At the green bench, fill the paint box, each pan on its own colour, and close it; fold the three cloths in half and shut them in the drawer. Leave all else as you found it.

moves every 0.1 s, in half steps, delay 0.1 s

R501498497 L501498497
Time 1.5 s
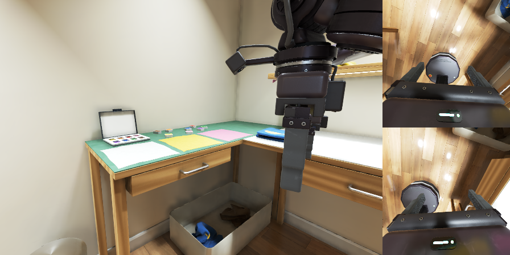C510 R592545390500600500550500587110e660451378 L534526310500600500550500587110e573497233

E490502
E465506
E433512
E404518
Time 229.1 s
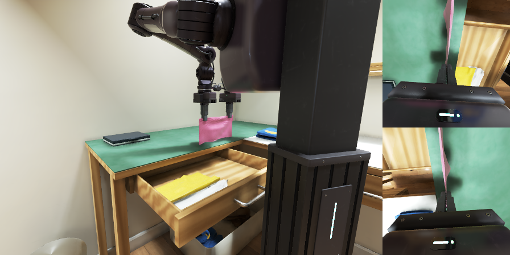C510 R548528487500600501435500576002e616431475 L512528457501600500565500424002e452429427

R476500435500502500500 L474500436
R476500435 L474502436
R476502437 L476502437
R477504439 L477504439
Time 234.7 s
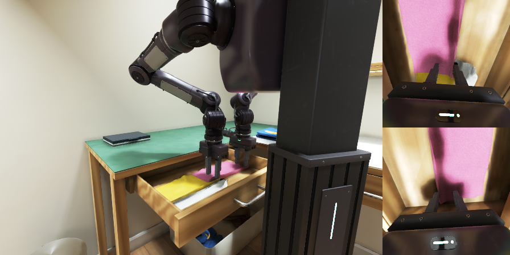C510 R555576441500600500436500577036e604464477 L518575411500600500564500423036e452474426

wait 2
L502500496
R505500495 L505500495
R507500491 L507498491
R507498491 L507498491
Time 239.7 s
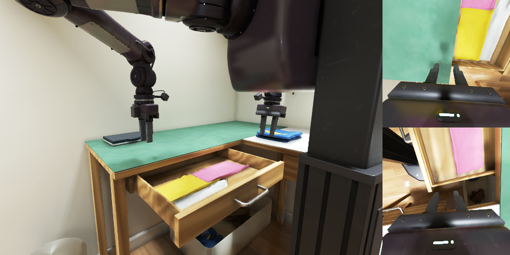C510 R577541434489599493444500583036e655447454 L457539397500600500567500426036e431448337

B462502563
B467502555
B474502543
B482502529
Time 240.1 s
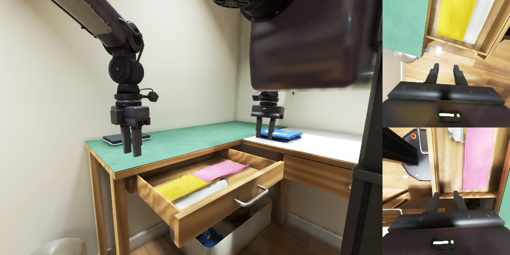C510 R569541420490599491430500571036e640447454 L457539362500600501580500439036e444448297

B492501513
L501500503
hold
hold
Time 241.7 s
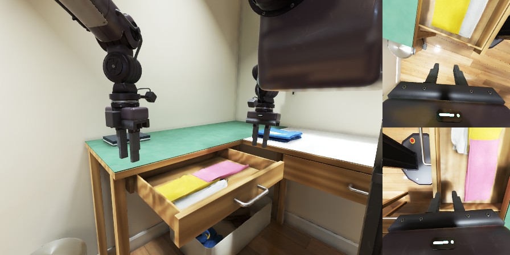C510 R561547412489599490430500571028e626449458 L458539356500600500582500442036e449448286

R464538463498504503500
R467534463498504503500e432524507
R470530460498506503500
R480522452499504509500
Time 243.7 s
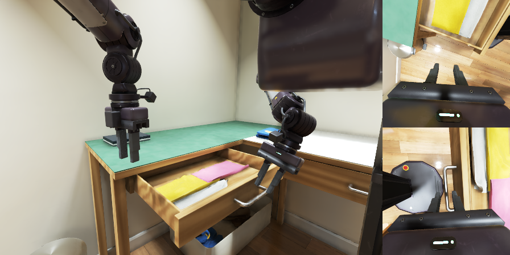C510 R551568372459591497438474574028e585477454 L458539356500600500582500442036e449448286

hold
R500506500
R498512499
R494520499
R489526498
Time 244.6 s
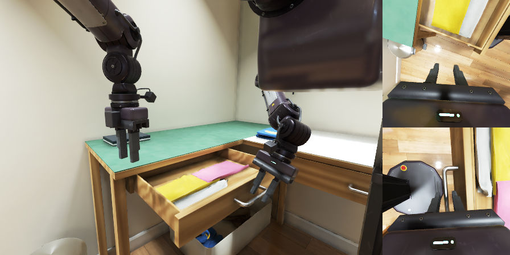C510 R548575372459591497438474574028e583481451 L458539356500600500582500442036e449448286

R498508499
L503498499
hold
hold
hold
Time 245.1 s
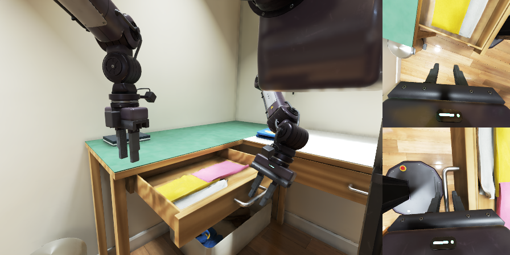C510 R547577372459591497438475574028e583482451 L458539356500600500582500442036e449448286

hold
R504500500
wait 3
R502500501499500502496
hold
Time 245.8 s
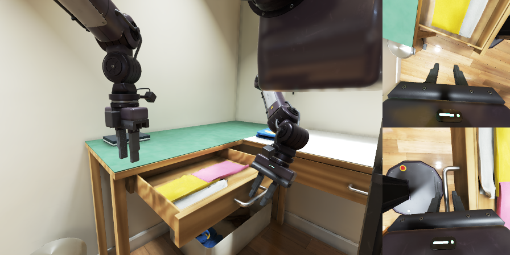C510 R547577372459591497438475574028e582482451 L458539356500600500582500442036e449448286

R503500499502500501496
hold
R503500499500500500496
hold
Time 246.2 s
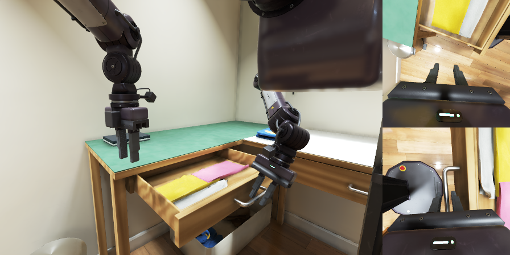C510 R547577372458591497438474574024e581482450 L458539356500600500582500442036e449448286

R502498501500500500496
hold
R503500499500500500496
hold
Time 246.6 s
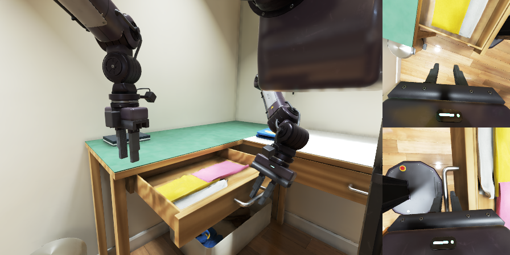C510 R547577372458591497438474574020e582482451 L458539356500600500582500442036e449448286

R503500499500500500496
hold
R503500499500502500496
hold
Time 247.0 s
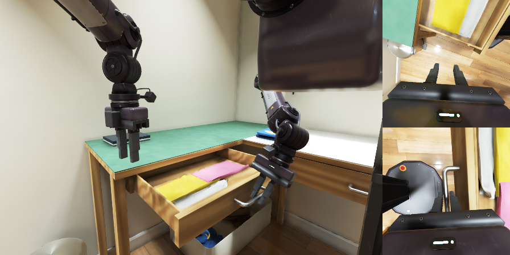C510 R547577372459591497438474574016e582482451 L458539356500600500582500442036e449448286

R502498501500500500496
hold
R503500499
R504500498499500502497
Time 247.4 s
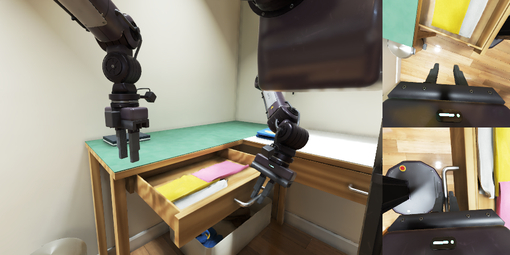C510 R547577372459591497438474574012e583482451 L458539356500600500582500442036e449448286

hold
R504500498500500500497
hold
hold
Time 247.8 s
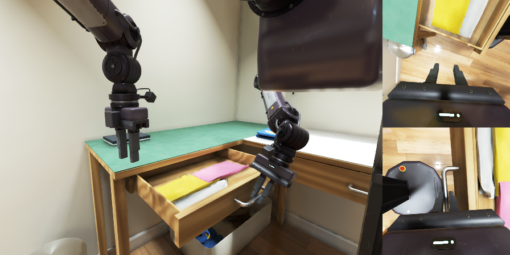C510 R547577372458591497438474574012e582482451 L458539356500600500582500442036e449448286

R503500499500500500497
R503500499500500500497
R503500499500500500497
R503500499500500500497
R503500499500502500497
R503500499499502502497
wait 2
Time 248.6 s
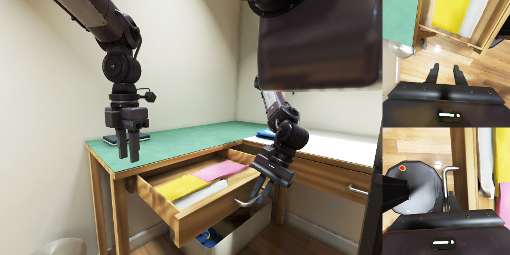C510 R547577372458591497438474574012e582482451 L458539356500600500582500442036e449448286

hold
R502500501
R499500506e520502505
R494500510e531504507
R489500517e531502507
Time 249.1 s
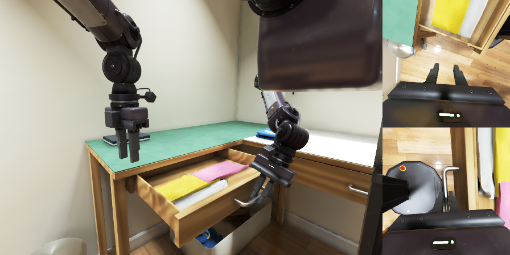C510 R547577372458591496437474574012e583482451 L458539355500600500582500442036e449448286

R485500521e530500509
R481500526502502501497e532500508
R478500531e540502508
R476500532502502501497e545506507
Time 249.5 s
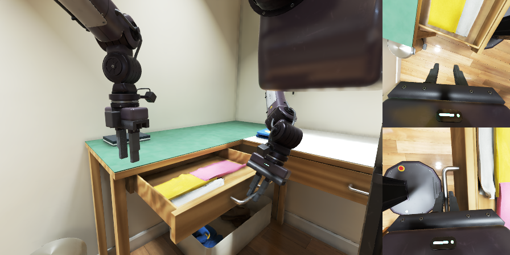C510 R544577375458591496437475574012e590483452 L458539355500600500582500442036e449448286

R473500535502502501497e545506504
R470500540502502501497
R469500542502504501497
R467500545502504501497
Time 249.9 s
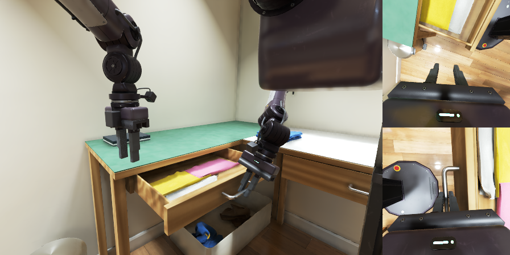C510 R539577382459591496437475573012e598483453 L458539355500600500582500442036e449448286

R467500545
R467500545502502501500
R467500545e493484507
R467498545
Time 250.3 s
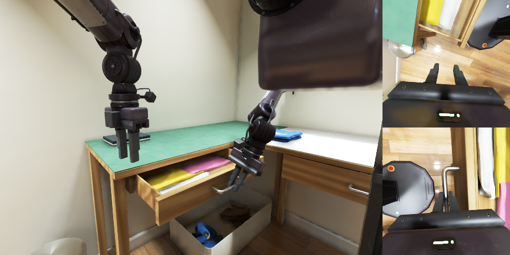C510 R532577390459591496437475574012e599481455 L458539355500600500582500442036e449448286

R467498545
R467498545
R467498545
R468498544
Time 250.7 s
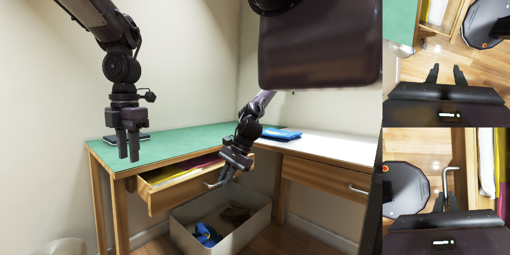C510 R524577398459591496437475573012e598479456 L458539355500600500582500442036e449448286

R467498545e486488503
R467498545e485488502
R467498545e487490502
R468498544e488494500
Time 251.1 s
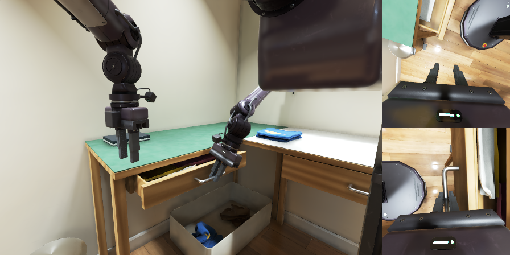C510 R517577407459591496437475573012e595476456 L458539355500600500582500442036e449448286

R468498544e488494500
R472498541e484492499
R474498538e488496500
R476498535e489500498
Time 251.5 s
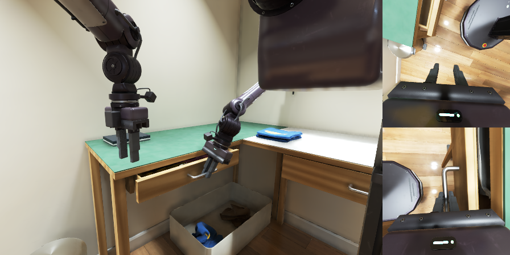C510 R511577415459591496437475573012e593475456 L458539355500600500582500442036e449448286

R480498532e489498498
R482498529e489498498
R484498525e491498499
R488498523e491498499
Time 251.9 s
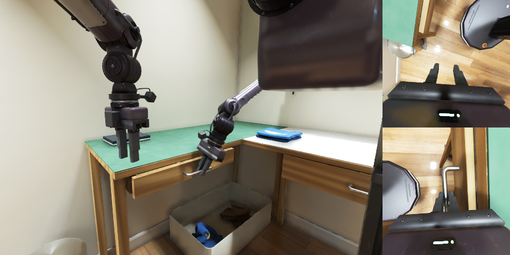C510 R506577420459591496437475573012e591474456 L458539355500600500582500442036e449448286

R491498518
R493498515
hold
hold
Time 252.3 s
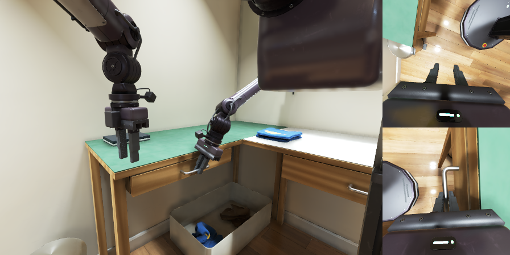C510 R504577423459591496437475574012e590474456 L458539355500600500582500442036e449448286

hold
R502498504502502501516
R503498502
hold
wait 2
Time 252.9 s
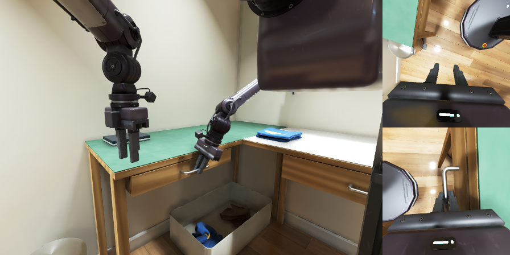C510 R504577423458591496437474574016e590474456 L458539356500600500582500442036e449448286

hold
hold
hold
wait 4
R504492500
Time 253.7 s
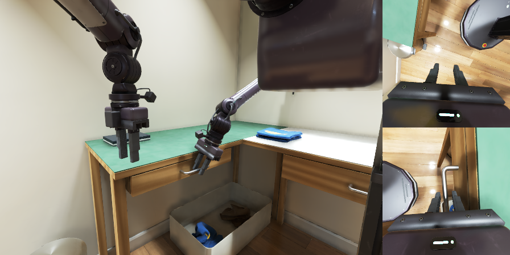C510 R504577423458591497438474574028e590474456 L458539356500600500582500442036e449448286

R507484500
R513478501
R515472502
R517468503
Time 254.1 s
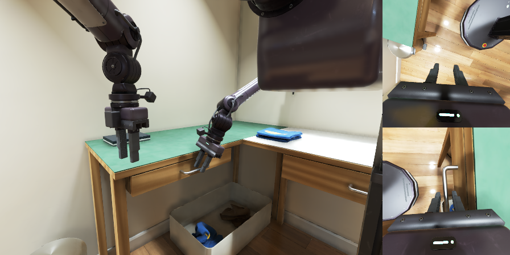C510 R506574423458591497438474574028e592472457 L458539356500600500582500442036e449448286

R516470501
R513478501
R511482502
hold
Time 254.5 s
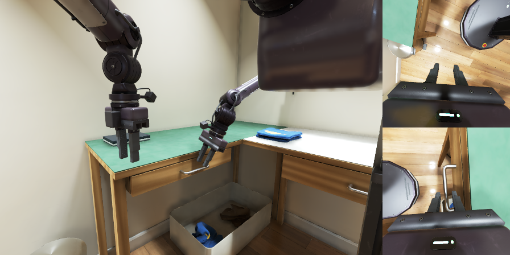C510 R508568424458591497438474574028e596469458 L458539356500600500582500442036e449448286

hold
hold
R499506497
R495512497
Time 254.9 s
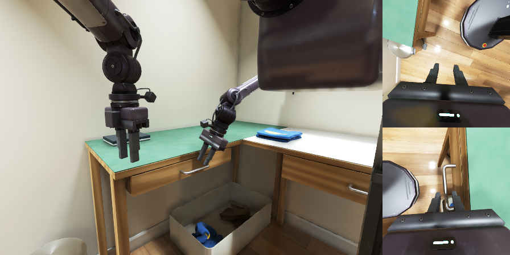C510 R509567424458591497438474574028e597469459 L458539356500600500582500442036e449448286

R492520497e480508495
R489526498
R489528495
R490528496
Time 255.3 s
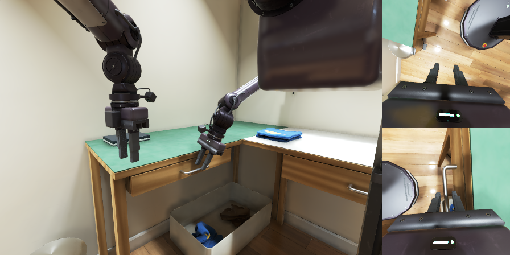C510 R506573423458591497438474574028e593471458 L458539356500600500582500442036e449448286

R492522497
R495514497
R499506497
hold
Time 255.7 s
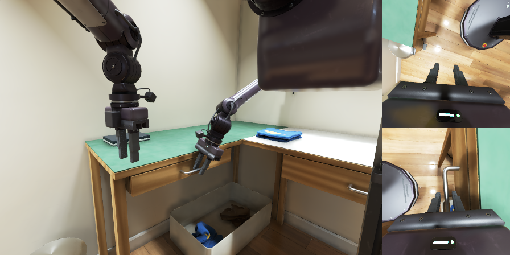C510 R504577423458591497438474574028e591474456 L458539356500600500582500442036e449448286

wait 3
R502500501500500500492
hold
hold
R503498499500500500492
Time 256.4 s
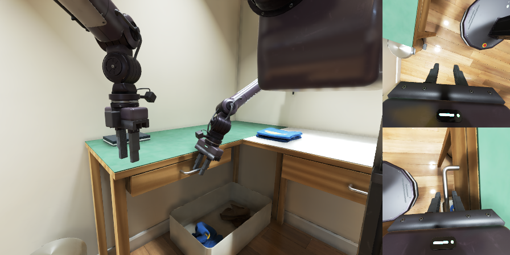C510 R504577423458591497438474574023e590474456 L458539356500600500582500442036e449448286

hold
R503498499500500500494
hold
R504498498500500500495
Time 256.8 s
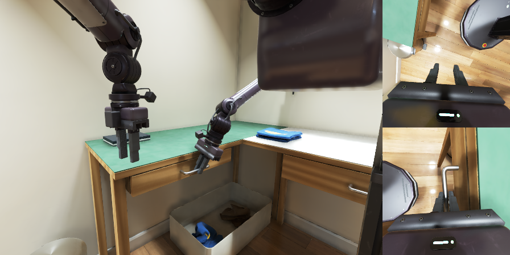C510 R504577423458591497438474574012e590474456 L458539356500600500582500442036e449448286

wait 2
R500498500
R499498502
R498498503
R497498505
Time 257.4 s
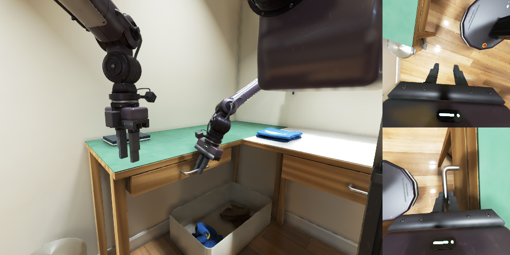C510 R504577423459591497437474573012e590474456 L458539355500600500582500442036e449448286

R495498508
R495498508
R495498508
R495498508
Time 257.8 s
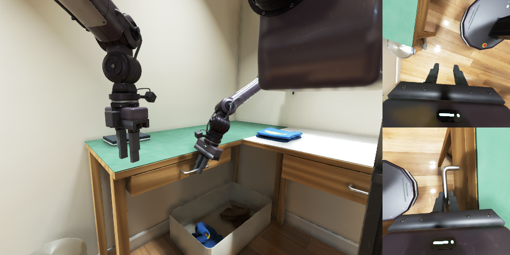C510 R503577424459591496437475573012e590474456 L458539355500600500582500442036e449448286

hold
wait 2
R496498507
R498498503
hold
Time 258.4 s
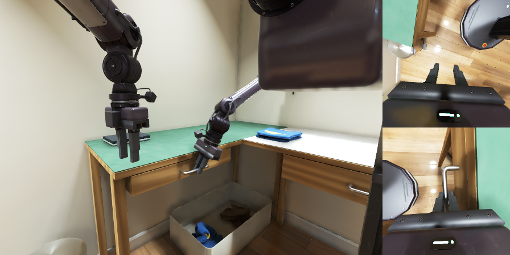C510 R503577424459591496437475573012e590474456 L458539355500600500582500442036e449448286

R499498502
hold
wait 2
R499498502501502503516
hold
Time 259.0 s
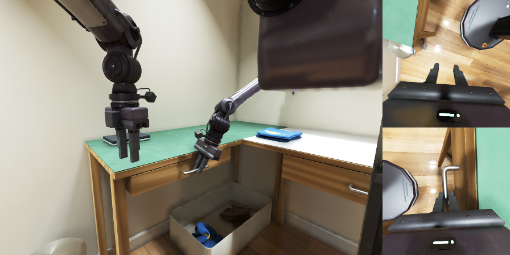C510 R503577424459591496437475573012e590474456 L458539356500600500582500442036e449448286

hold
hold
hold
R503500499
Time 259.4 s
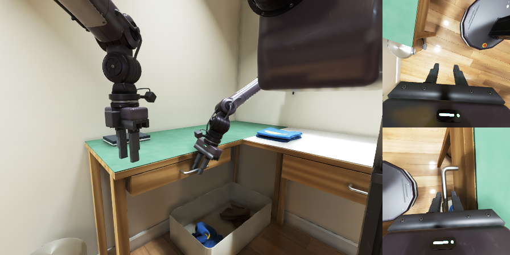C510 R503577424458591497438474574028e590474456 L458539356500600500582500442036e449448286

hold
hold
hold
hold
R509488501
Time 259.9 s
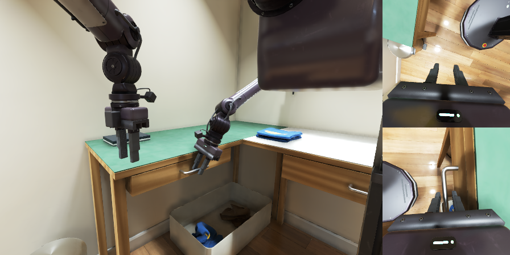C510 R503577424458591497438474574028e590474456 L458539355500600500582500442036e449448286

R516476501
R519466500e514478508
R521464501e515476509
R519466500
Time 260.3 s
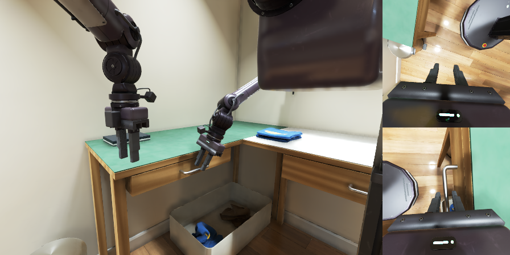C510 R506572424458591497438474574028e593471457 L458539356500600500582500442036e449448286

R516474501
R509484501
hold
hold
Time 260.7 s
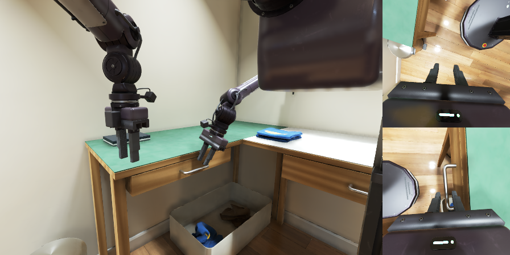C510 R509567424458591497438474574028e597468459 L458539356500600500582500442036e449448286

hold
R514490497499500497540 L503498499500500500540
R528480496499500494540 L503498499500500500540
R542470498499500494540 L503498499500500500540
R553462498498500492540 L503498499500500500540
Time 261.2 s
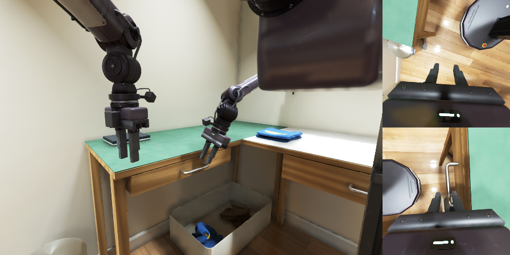C510 R512564424461592496437476574033e598467459 L458539356501600500582500442036e449448286

R561454496497500489540 L503498499500500500540
R567450494497502486540 L503498499500500500540
R570450494497502486532e536460503 L503498499500500500540
R570450494498500487500
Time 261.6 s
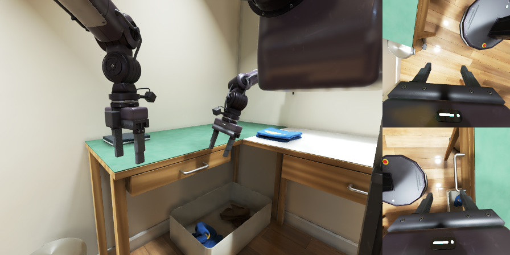C510 R526554423468595495436483575075e607461461 L458539356501600500582499442076e449448286

R565454493498500487500
R559460496497500489500
R546468498496500491500
R533476497498500492500
